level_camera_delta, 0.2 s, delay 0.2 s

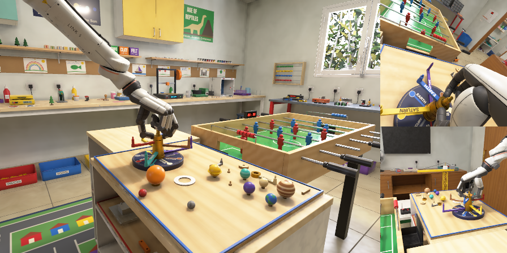R -111 227 806, 2 100 3, 100 -2 10, 12, tips 25 44 154, 25 90 156, 9 64 89, -14 61 79, -31 59 72. Base. Camera 1101, 1 21 98, 100 -2 0

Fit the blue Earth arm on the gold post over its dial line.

R500502500500500500488t501510496i502489495m500500500r500500500l501500500 B500500500
